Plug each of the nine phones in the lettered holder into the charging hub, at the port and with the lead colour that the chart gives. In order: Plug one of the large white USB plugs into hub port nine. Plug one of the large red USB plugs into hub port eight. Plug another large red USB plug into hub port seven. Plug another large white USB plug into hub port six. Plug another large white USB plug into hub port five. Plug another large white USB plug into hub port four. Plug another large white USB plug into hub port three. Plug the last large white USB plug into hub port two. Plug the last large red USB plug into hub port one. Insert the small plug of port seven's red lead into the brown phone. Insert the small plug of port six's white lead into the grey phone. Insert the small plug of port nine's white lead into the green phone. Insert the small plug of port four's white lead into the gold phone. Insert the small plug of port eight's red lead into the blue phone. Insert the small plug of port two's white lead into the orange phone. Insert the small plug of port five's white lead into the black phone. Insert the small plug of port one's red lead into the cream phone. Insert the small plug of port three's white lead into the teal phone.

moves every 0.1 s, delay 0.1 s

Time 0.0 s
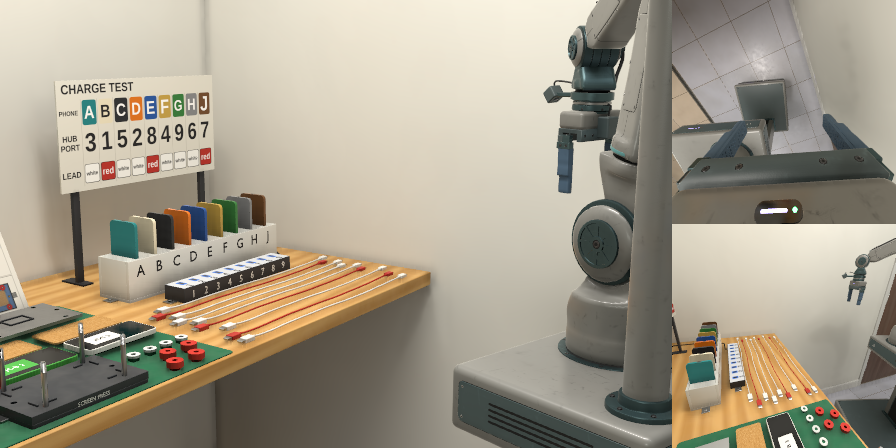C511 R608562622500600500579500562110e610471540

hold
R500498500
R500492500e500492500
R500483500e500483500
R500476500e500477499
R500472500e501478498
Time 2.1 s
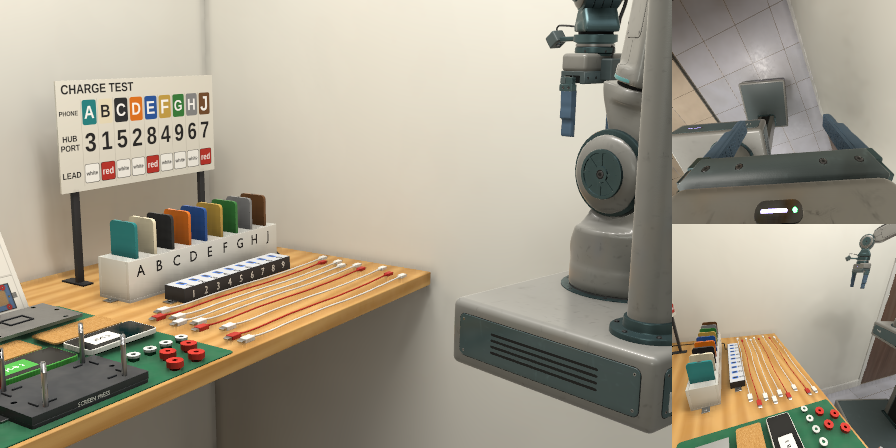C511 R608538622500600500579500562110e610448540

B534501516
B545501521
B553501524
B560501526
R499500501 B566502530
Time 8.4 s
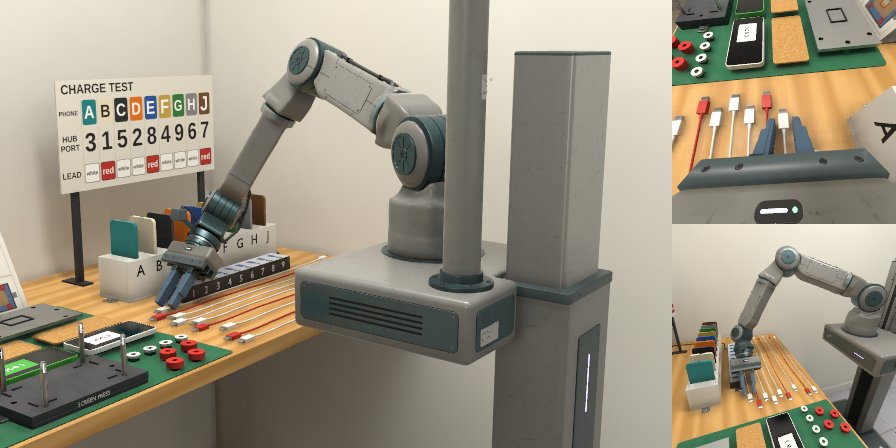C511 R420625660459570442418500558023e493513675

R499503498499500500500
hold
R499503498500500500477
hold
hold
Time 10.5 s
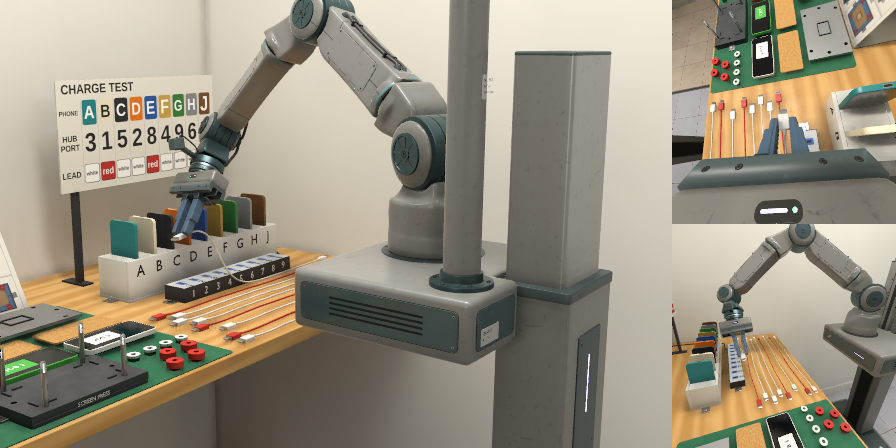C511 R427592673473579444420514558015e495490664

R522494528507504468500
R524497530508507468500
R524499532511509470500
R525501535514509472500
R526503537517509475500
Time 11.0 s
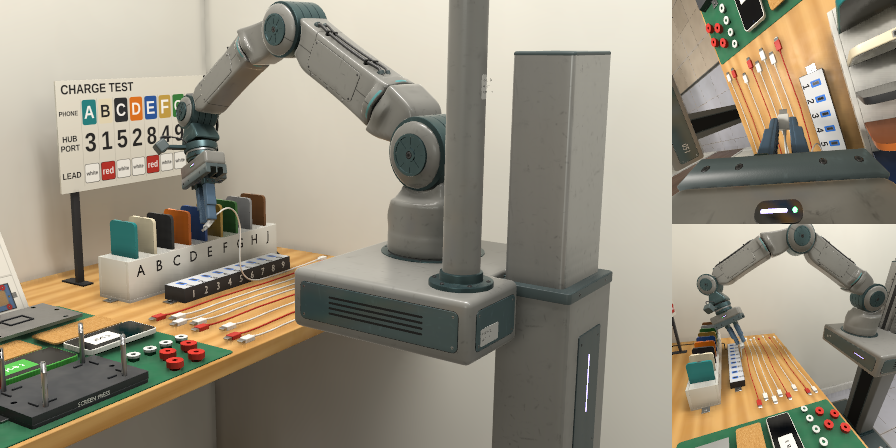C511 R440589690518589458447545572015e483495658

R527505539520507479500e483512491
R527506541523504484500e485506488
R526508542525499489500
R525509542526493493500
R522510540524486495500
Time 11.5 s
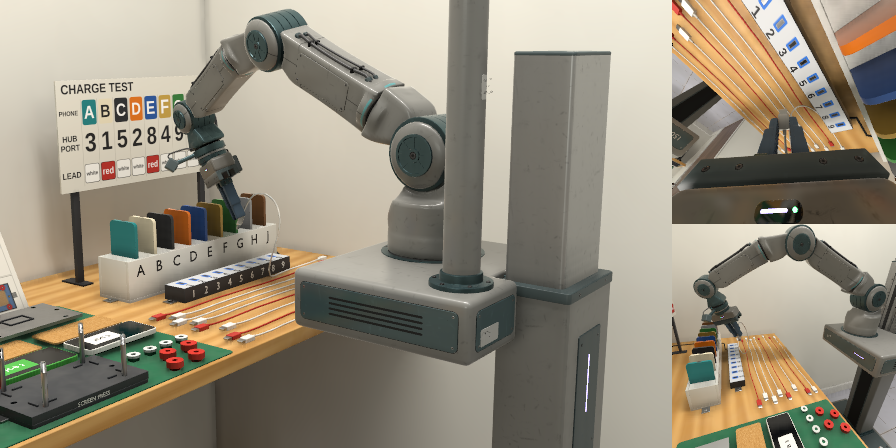C511 R453591710542590490464527589015e475499653

R519511537522481496500
R515515532520477495500
R513517527518475494500
R510521522515475493500
R507524518513477492500
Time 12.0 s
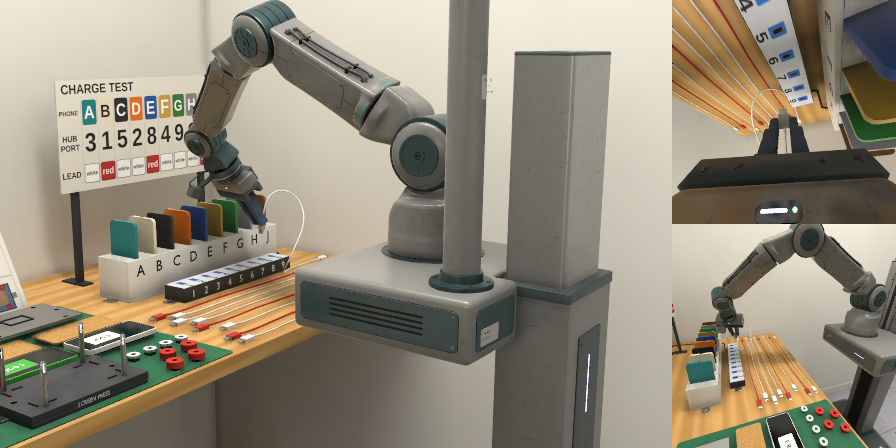C511 R461597726545583533438503579015e471497645

R505525513510481493500
R503523508506487494500
R502519505503493497500
R501514503
R501507501501499500500
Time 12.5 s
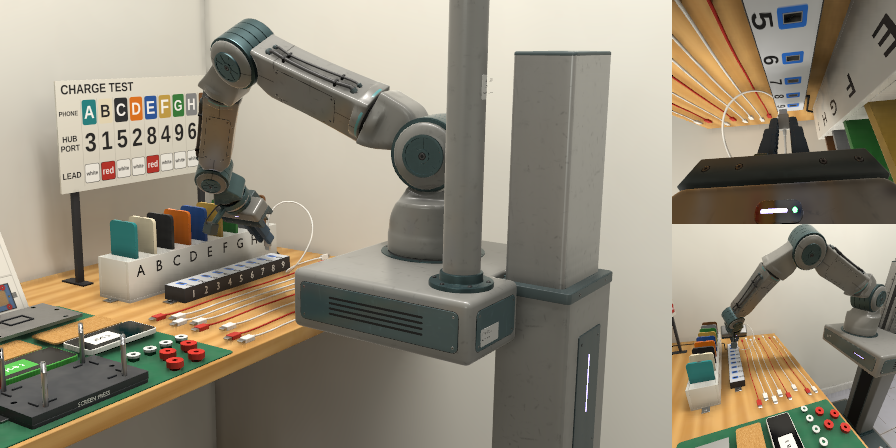C511 R464608733540572556419500558015e462505639

hold
hold
hold
hold
hold
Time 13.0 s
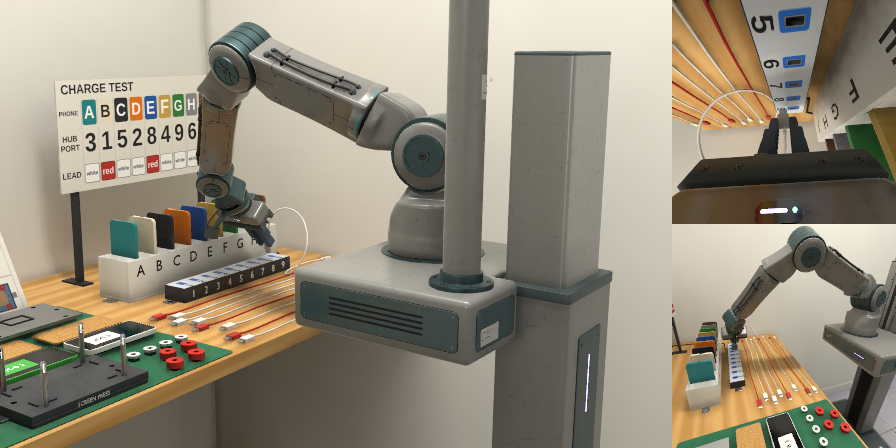C511 R464609733540572557418500558015e462507638

hold
hold
hold
hold
R501501505
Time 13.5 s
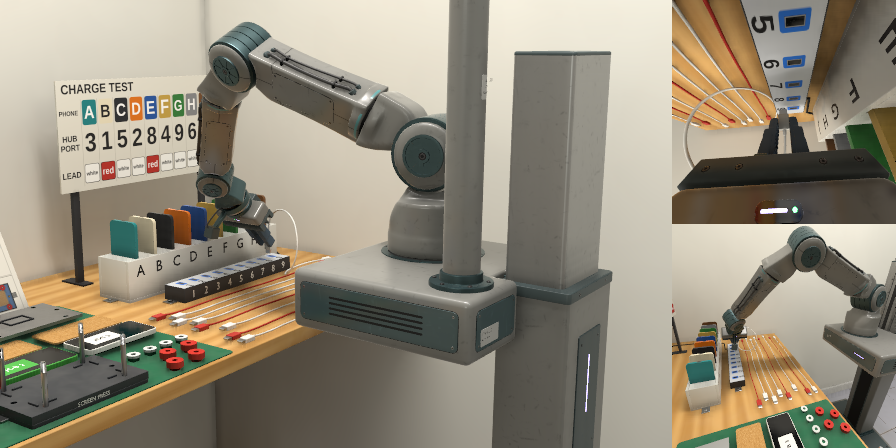C511 R464609733540572557418500558015e462507639

R501503511
R502504516
R502505518500500499500
R502505517
R502506515
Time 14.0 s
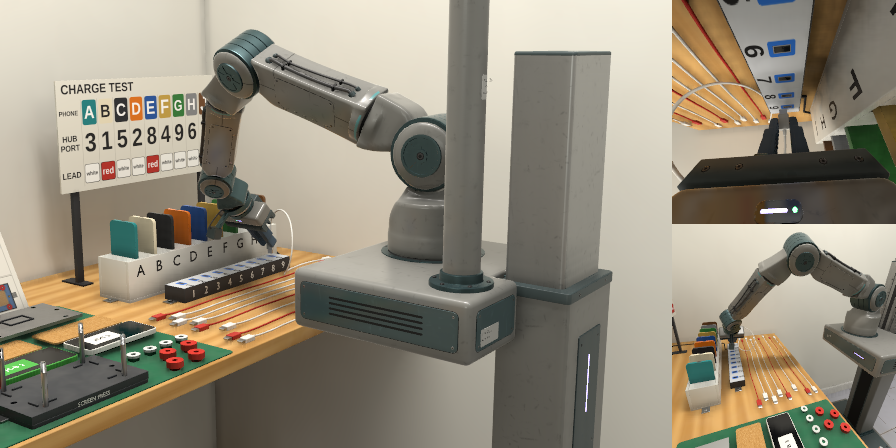C511 R465611739541571557419500558015e463510643

R501507509
R500507503
R499506500
R500507500
R500511500
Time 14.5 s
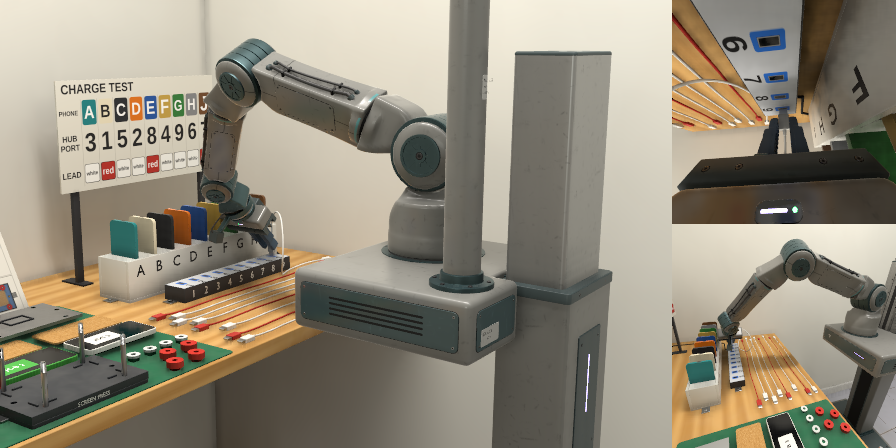C511 R465613743541571557419500558015e463514646

R500515500
R500517500
R500520500
hold
hold
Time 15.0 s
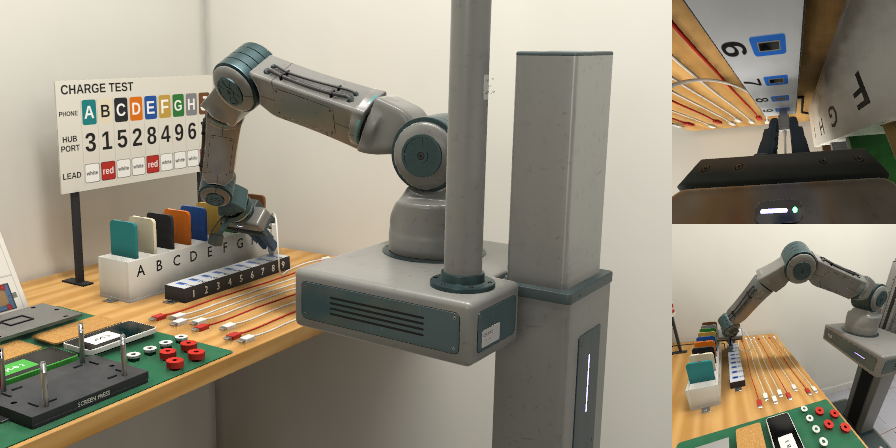C511 R465614742542569559419500558015e462516646

hold
R500515501
R500511500
R500505500
R500498500
R500493497
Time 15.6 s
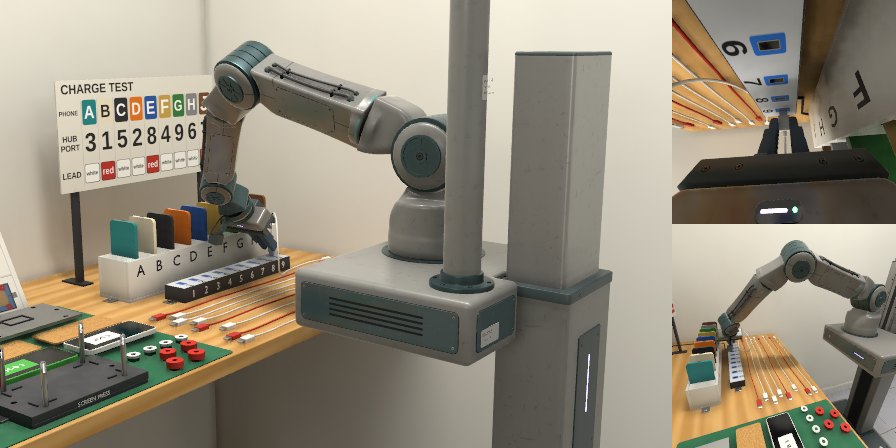C511 R465614743541570558419500558015e463515646

R499488492
R498489485
R498493480
R499496481
R500497486
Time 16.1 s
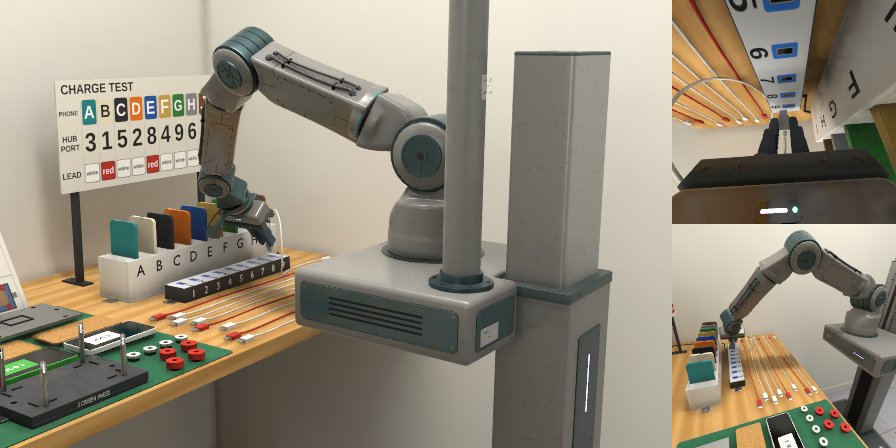C511 R464610736541571557418500558015e463508642

R501499493
R501500498
hold
hold
hold
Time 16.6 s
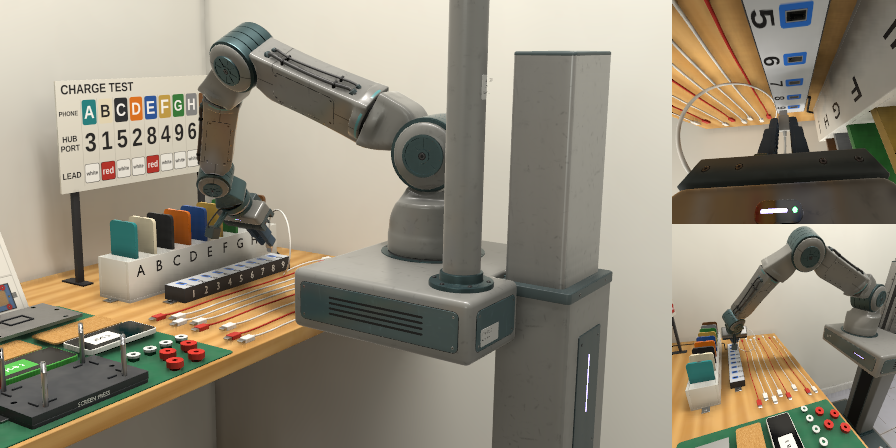C511 R465609733541571557419500558015e462507639

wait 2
R500501505
R501503510
R501505515
R502505517
R501505516
R500506513500499501500
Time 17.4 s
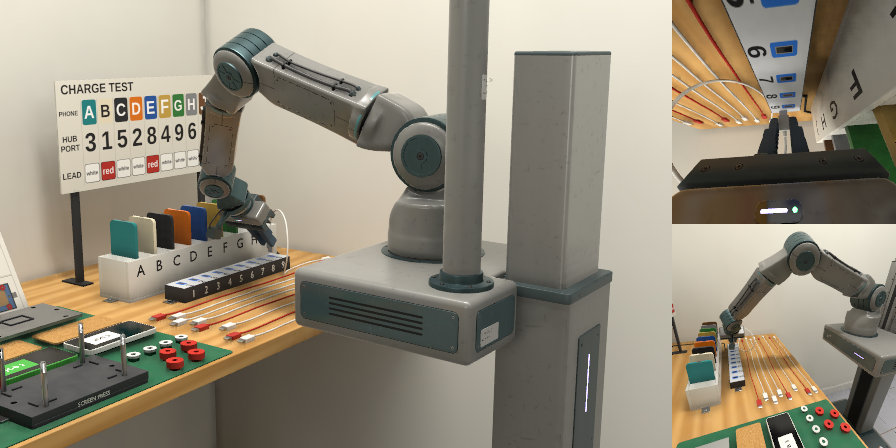C511 R465611739541571557419501558015e463510644

R500507507
R500506502
R500505500
R500505500
R500508500
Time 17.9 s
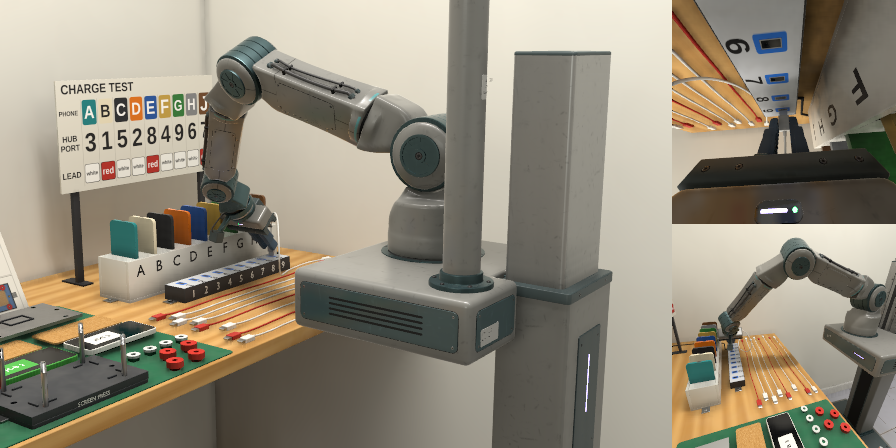C511 R465614742540572557418500557015e464513647

R501510500
R500511501
R500512501
hold
hold
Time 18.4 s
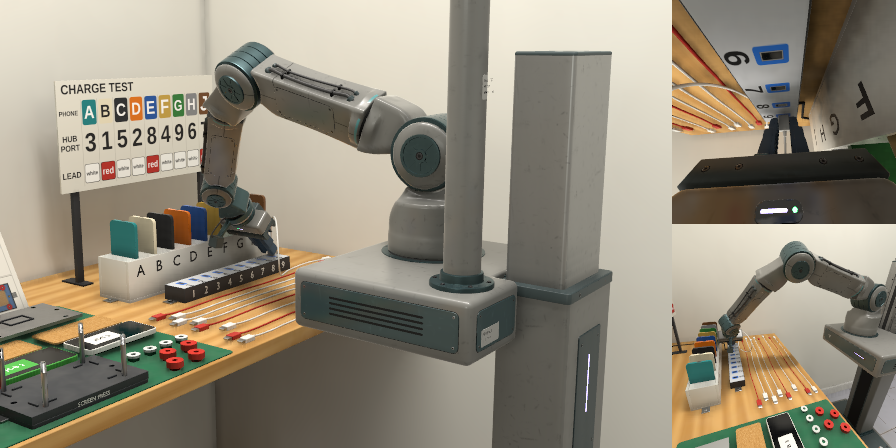C511 R465616742541571558418500558015e463515647

R500504501e499502500
R500501501
R500500501
R500500501499500500510
hold
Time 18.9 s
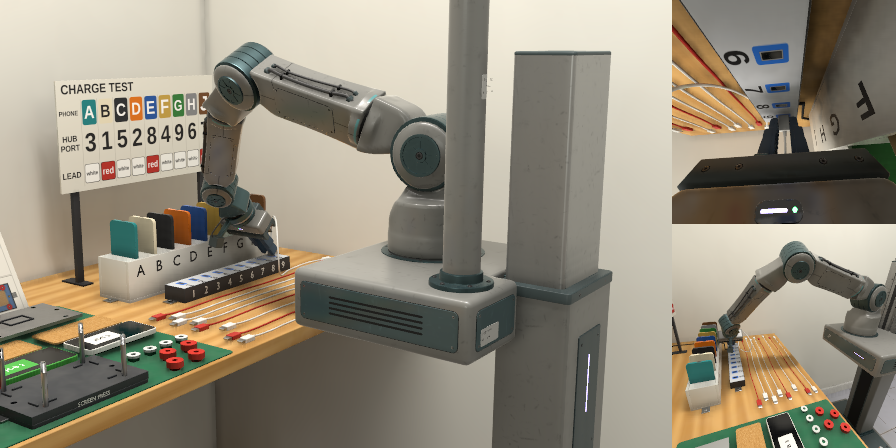C511 R465616742540572557418500557015e463515646

hold
hold
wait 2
R499497497
R497493493
R495487484497501501500
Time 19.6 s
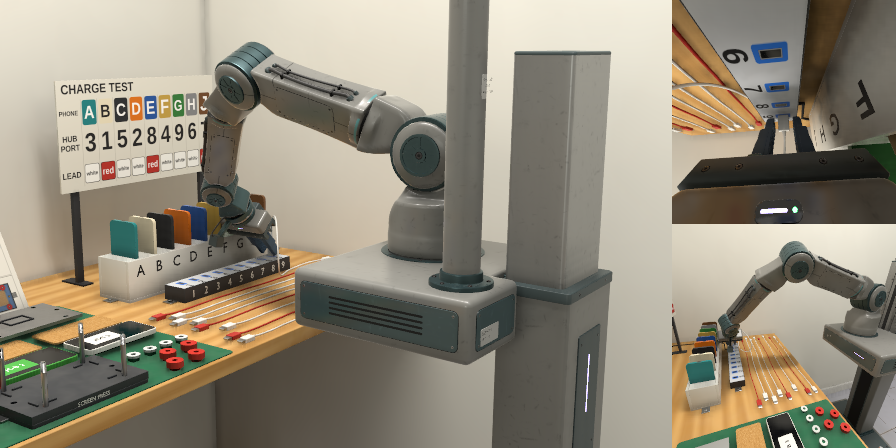C511 R465616742540572557418501558025e463515646

R493482475493501501500
R492480462487502502500
R490481450481503503500
R487485442477504505500
R483489438474505505500
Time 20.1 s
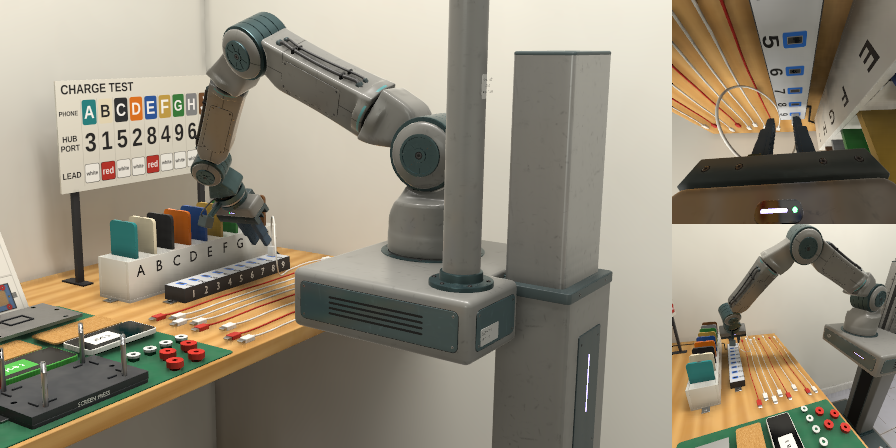C511 R461607726539581543420508559025e468500644

R477494435474504506500
R471497436476504508500
R468499437478503510500e510490503
R466500438479503512500
R464502439481503515500
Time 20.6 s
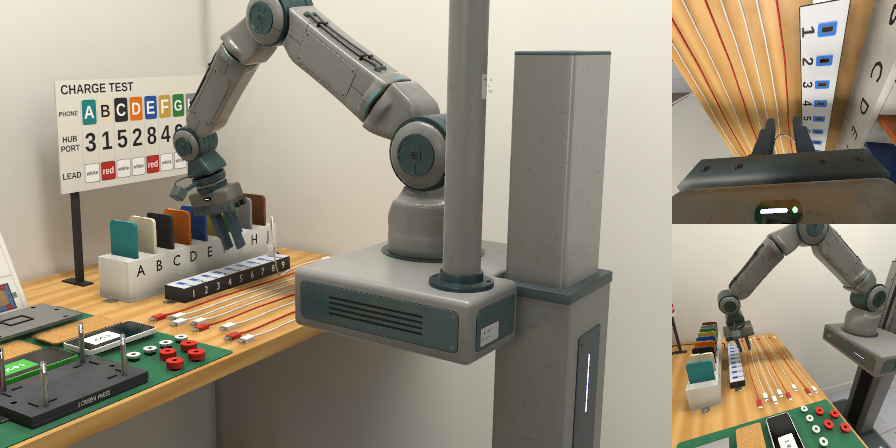C511 R449604694529596504421522558025e477489646

R463503440483503517500
R462505441484502520500
R462508442485503522500
R465513447486503523500
R469518452488503521500
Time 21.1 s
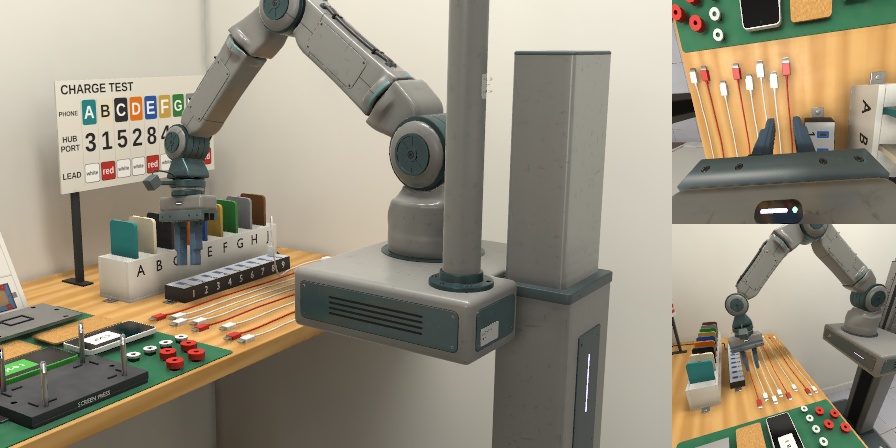C511 R430606663499597475418513555025e483486650

R475521462491502516500
R482522472494502511500
R490518484496502507500
R496512491498501503500
R498505497
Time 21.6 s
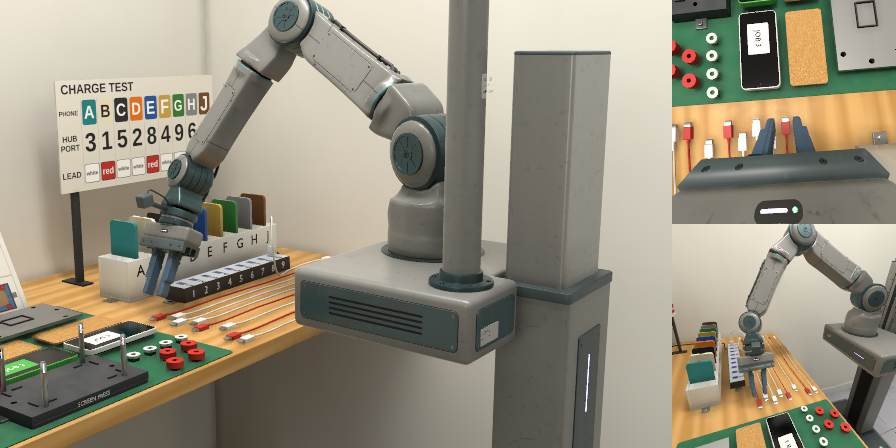C511 R418615646475589462418501557025e486494660

hold
hold
hold
hold
hold
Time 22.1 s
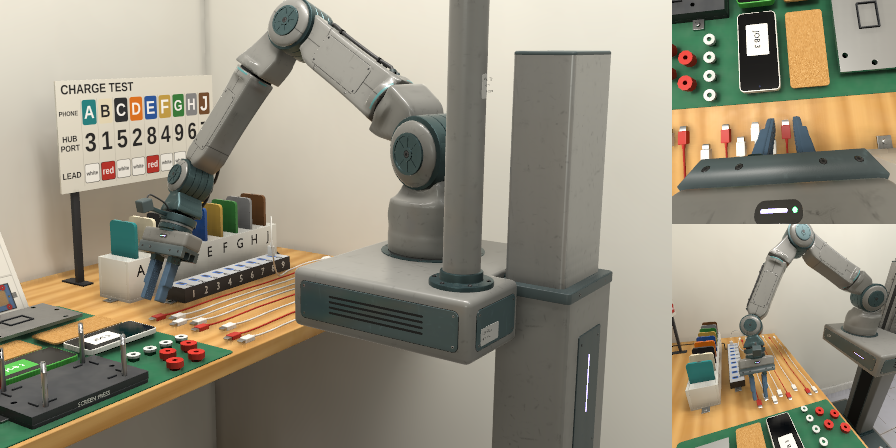C511 R418617645474588462418500557025e485495660

hold
hold
hold
hold
R502503502496500503496
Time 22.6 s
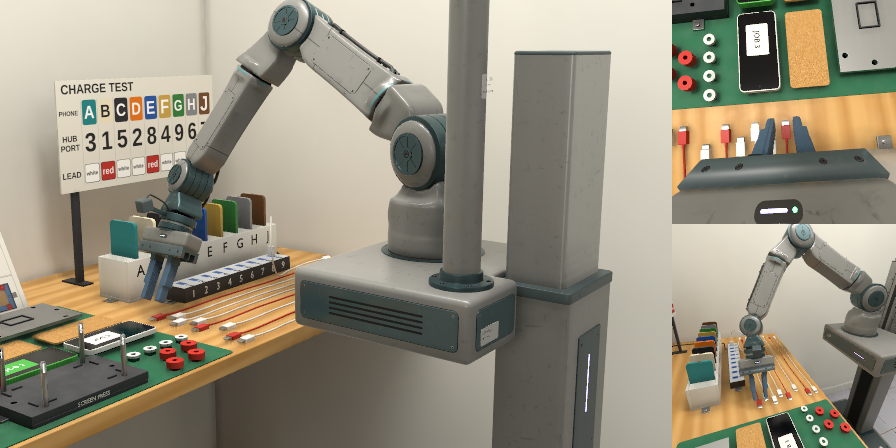C511 R418617645474588462418500557025e485495660

R503507505490500507500e518521528
R505510510485501510500e530537543
R505511511482501512500e538547548
R504511508484501511500e534545539
R502510504489501509500
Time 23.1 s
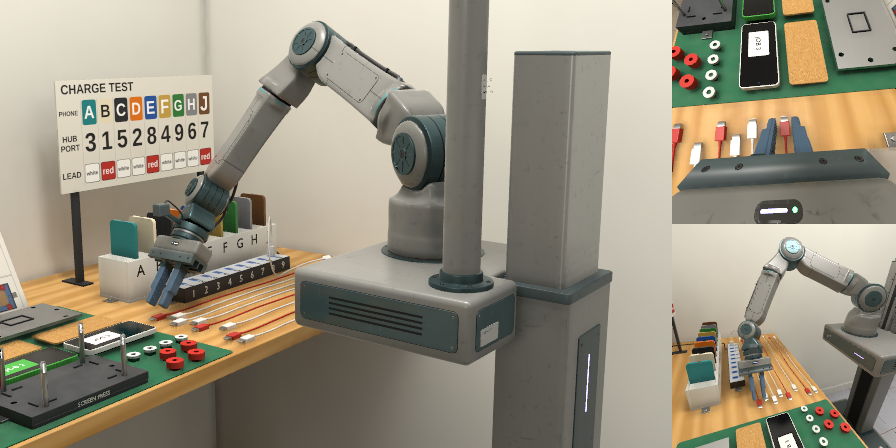C511 R419621647463576447418501557021e496508675

R499509499
R498507497498500501500
R498505497
R499504498500500500500
hold
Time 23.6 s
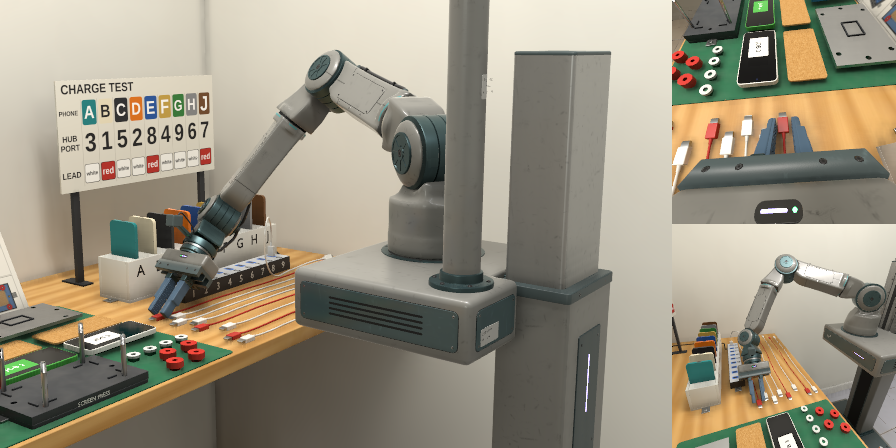C511 R419625648457567439418500558021e501519682

R500500501500500500479
hold
hold
hold
hold
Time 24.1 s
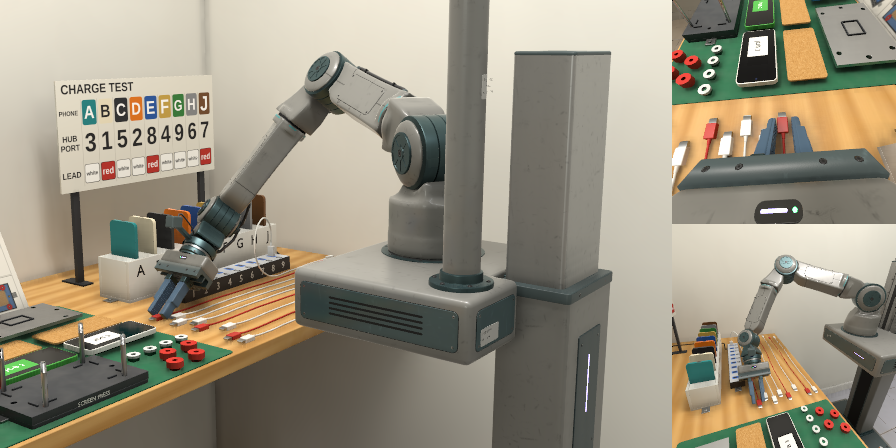C511 R419625648457567439418500558021e501519682

hold
hold
hold
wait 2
R500496500
R501490500
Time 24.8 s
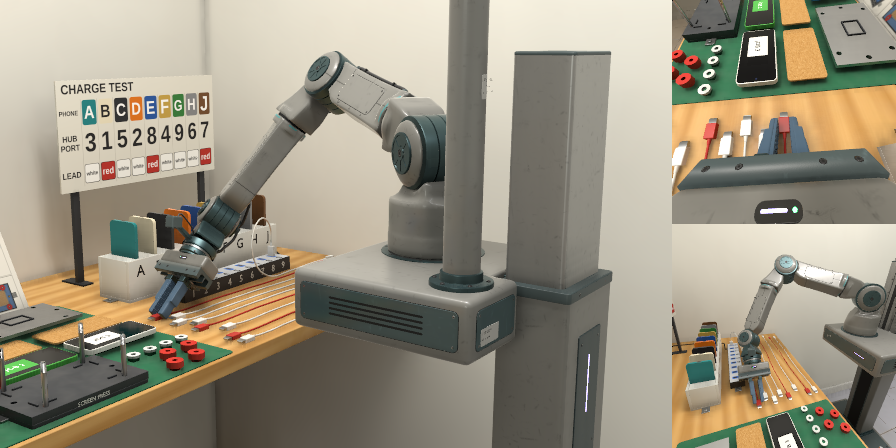C511 R419625648457567439418500558015e501519682

R500478503
R500467506
R501457511
R502452515
R503453520500499498500
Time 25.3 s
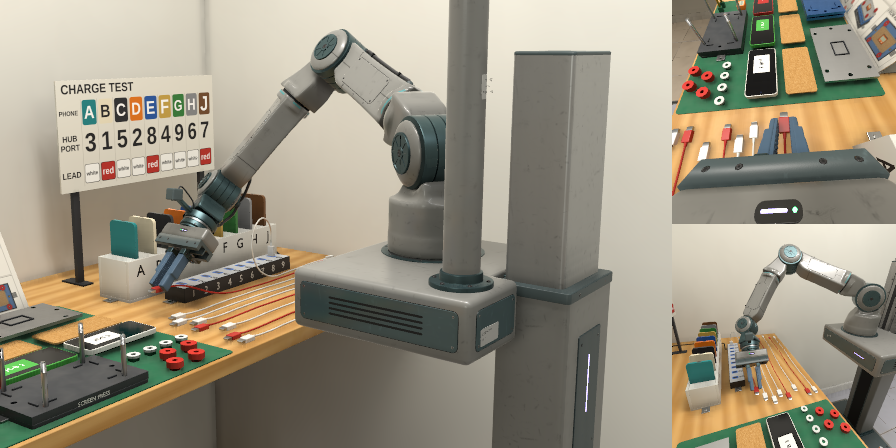C511 R419610651457567440419500558015e504509680

R506457524501499494500
R509466527503499487500
R513474528504499480500
R517483529505500473500
R520489531506502469500
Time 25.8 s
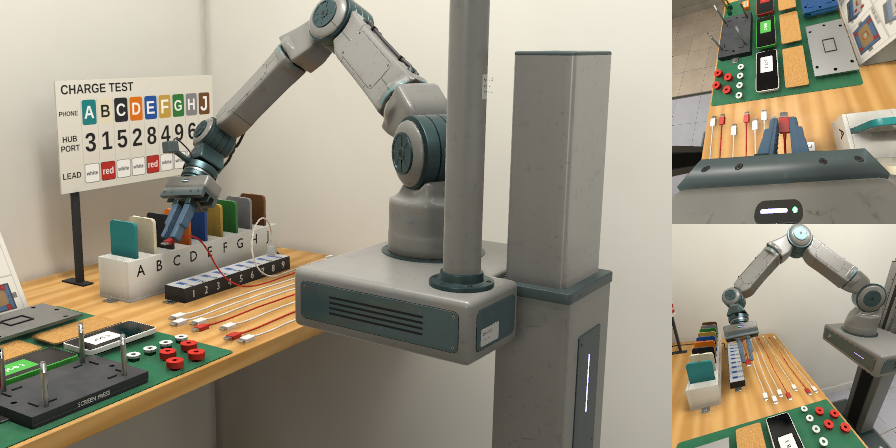C511 R424592664473577442420515557015e503493671

R522493533508504466500
R523496534510506466500
R524499536512509467500
R526501539515510469500
R528504543519509473500
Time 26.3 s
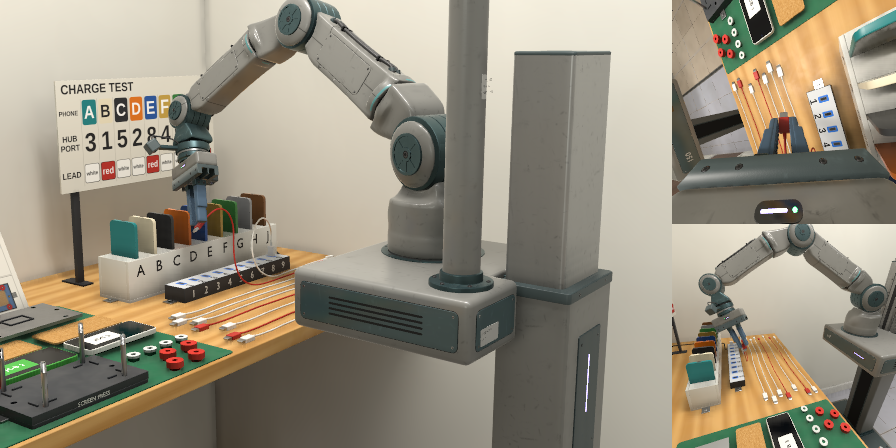C511 R435588680512588454442544569015e489493661

R529506545522508477500
R529508547525504483500
R527509548527498488500
R525511546527490493500
R521513543525483496500
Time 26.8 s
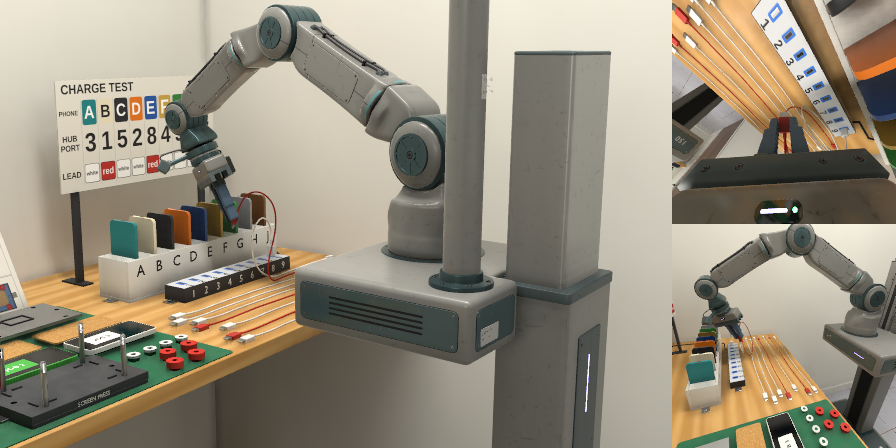C511 R449591703541590487464529589015e481496657

R518515537521478497500
R514518532519474496500e488494481
R511522526517473494500
R508526520514474492500
R505528514511479493500
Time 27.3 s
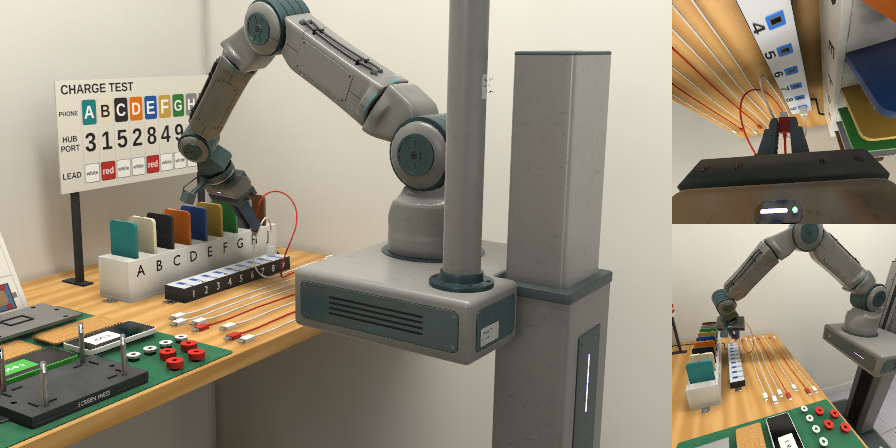C511 R458600723542581540431501572015e476493649

R504527510508484494500
R503521505504491496500
R502515502
R501508502500499500500
hold
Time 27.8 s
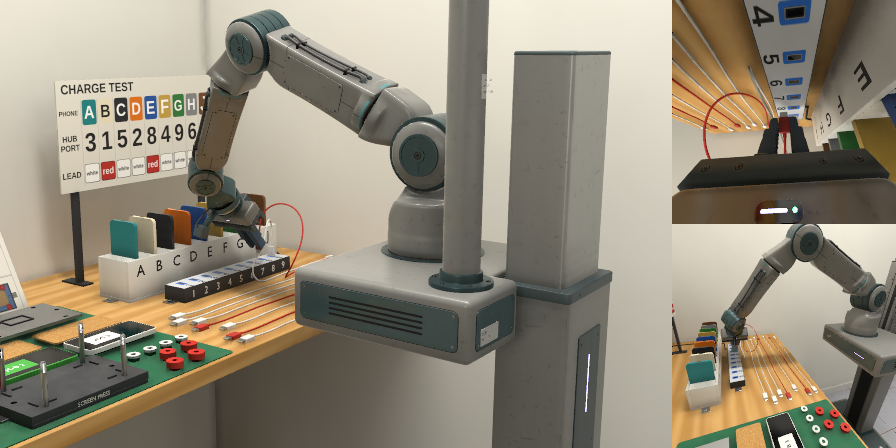C511 R460609726539574554419501558015e468500644

hold
hold
hold
hold
hold
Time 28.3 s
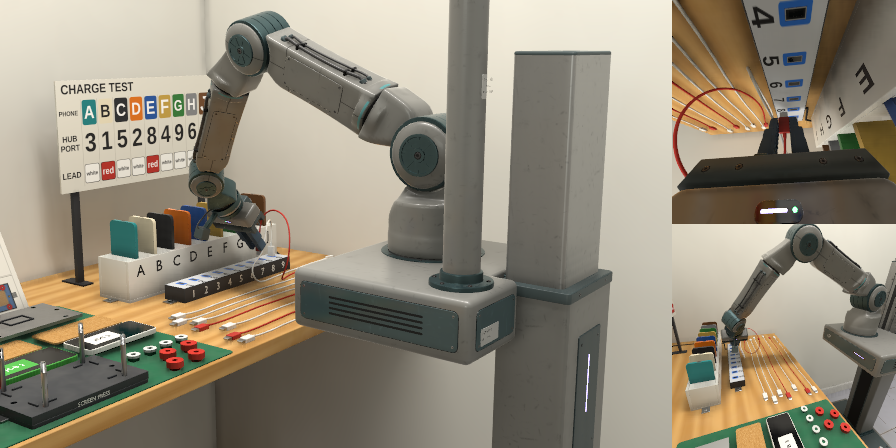C511 R460610727539574554418501558015e468501645

hold
hold
hold
R500501506
R500503512
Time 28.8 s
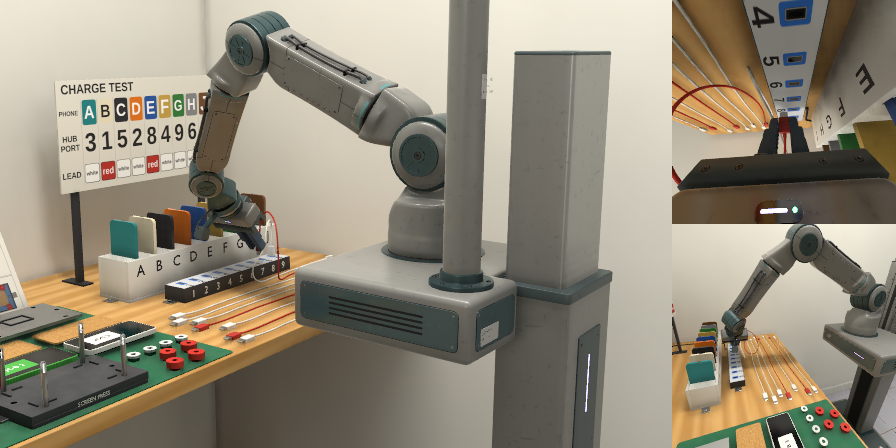C511 R460610727539574554418501558015e468501645

R501505517
R500506519
R501507514
R500507507
R500506502
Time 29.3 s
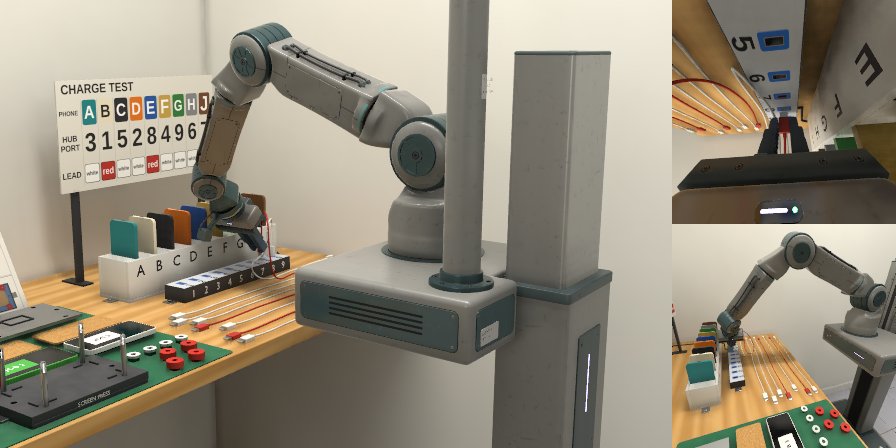C511 R460613734539574554418501558015e469506650

R500506500
R500508500
R500510500
R500511500
R500512500
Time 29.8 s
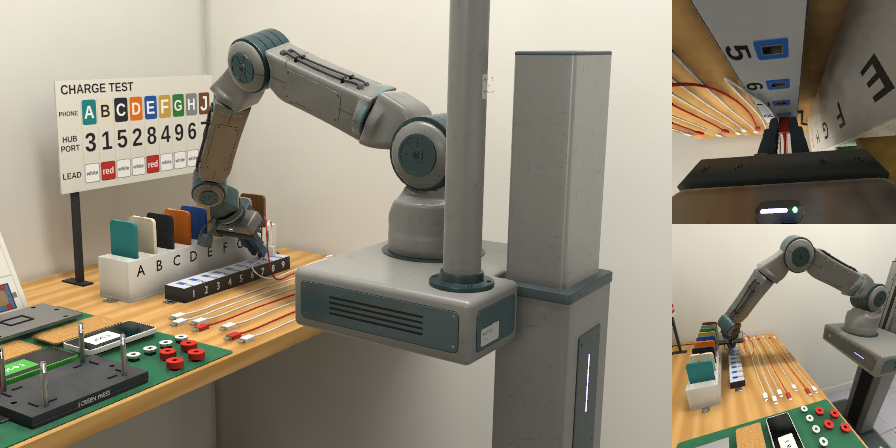C511 R460616735539574555418500558015e468508651

R500511500
hold
hold
R500504500
R500501500
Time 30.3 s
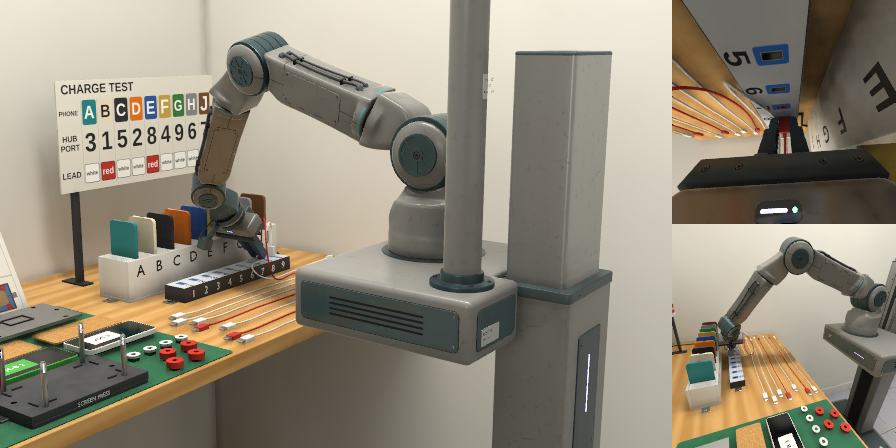C511 R460617735540573555418501558015e467510651

R500500500
R500500500500500500510
hold
hold
hold
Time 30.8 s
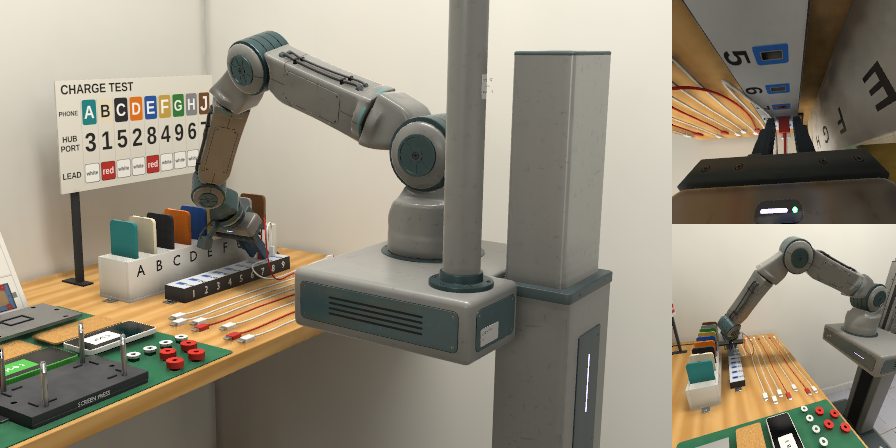C511 R460617735539574555418501558025e468509651

hold
hold
R499497497
R498493492499500501500
R496486483496500501500
R495481474493501501500
